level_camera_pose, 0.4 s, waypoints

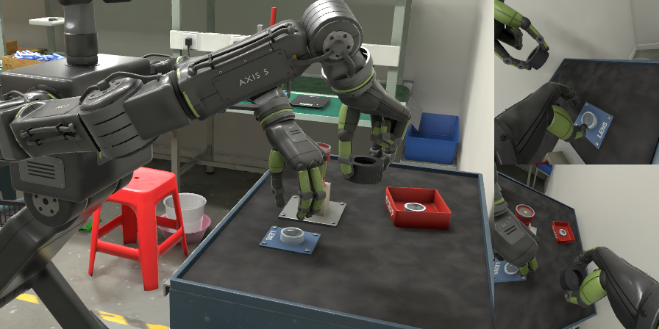R 177 277 802, 0 100 -2, 78 1 63, 49, tips 16 15 124, 24 78 126, 6 79 125, -10 43 56, -22 42 51. L 87 388 901, 3 100 -2, -63 4 78, 44, tips 15 -17 124, 24 -76 125, 7 -77 126, -10 -40 66, -21 -39 59. Base. Camera 458, 1 33 94, 100 -3 0
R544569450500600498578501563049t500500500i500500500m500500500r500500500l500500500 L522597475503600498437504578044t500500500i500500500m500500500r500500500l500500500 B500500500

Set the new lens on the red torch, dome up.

R544569450500600498578501563034t500518497i499491499m500491498r500499500l501500500 L522599475503600498437503578043l500500499
